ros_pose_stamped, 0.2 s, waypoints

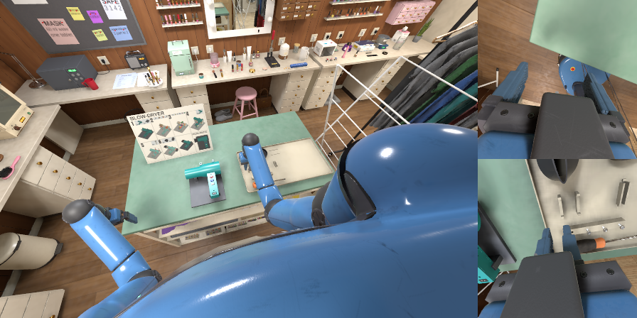R 492 -272 89, 0 0 -100, -19 -98 0, 20. L 441 371 121, 1 0 -100, 1 -100 0, 94. Base. Camera 95 -29 860, 50 -23 -83, -42 -91 0
right_pose: {position: {x: 0.4924, y: -0.2718, z: 0.0886}, orientation: {x: 0.996, y: -0.094, z: -0.001, w: 0.000}}
right_gripper: {position: 0.0200}
left_pose: {position: {x: 0.4411, y: 0.3711, z: 0.1208}, orientation: {x: 1.000, y: 0.003, z: 0.003, w: 0.002}}
left_gripper: {position: 0.0940}
base: {forward: 0.0000, left: 0.0000, turn_left: 0.000}

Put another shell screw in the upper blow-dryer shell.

right_pose: {position: {x: 0.4588, y: -0.3112, z: 0.0783}, orientation: {x: 0.996, y: -0.094, z: 0.000, w: 0.002}}
left_pose: {position: {x: 0.4412, y: 0.3709, z: 0.1208}, orientation: {x: 1.000, y: 0.003, z: 0.003, w: 0.001}}
base: {forward: 0.0001, left: 0.0001, turn_left: 0.000}
